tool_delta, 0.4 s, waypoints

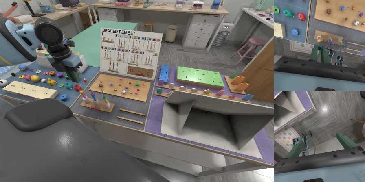R 541 162 -74, 0 100 0, 87 0 -50, 110. L -287 340 378, 0 100 -1, 97 0 -25, 12. Base. Head 30 48. Camera 514, 0 74 67, 100 0 0

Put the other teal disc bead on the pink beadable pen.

R500500500 L497499511500500500497 B500500500 E499500
